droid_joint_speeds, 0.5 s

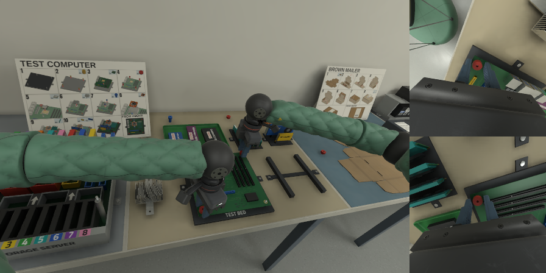R joints 74 40 -79 111 -101 95 -16, 711 -109 849, 0 0 -100, -100 7 0, 28. L joints 86 46 -97 138 81 -86 18, 495 107 848, 0 0 -100, 96 26 0, 28. Torso joints 585. Base. Camera 208 247 1380, 72 -27 -64, -23 -96 14

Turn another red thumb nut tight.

[0.06, 0.00, -0.07, 0.00, 0.03, -0.04, -1.43, 0.90, -0.04, 0.00, 0.05, 0.00, -0.01, -0.04, 1.43, 0.90, -0.004, 0.000, 0.000, 0.000]
